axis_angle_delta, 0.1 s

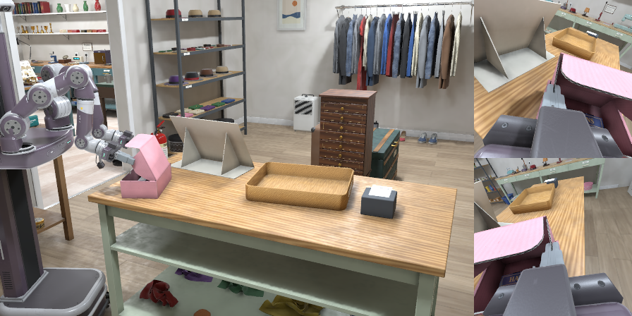R 505 -108 949, 92 -7 -38, -8 -100 -3, 2. L 502 112 945, 93 6 -37, 8 -100 4, 2. Base. Camera 1098 -1895 1514, -8 95 -30, 100 7 -2

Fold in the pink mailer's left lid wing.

right position: -0.2 -0.1 -2.0; rotation: 0.09 -0.99 -0.12 8.2; gripper: 0.0
left position: -0.1 -0.1 -1.9; rotation: -0.02 -0.99 0.12 8.5; gripper: 0.0
base: 0.0 0.0 0.0
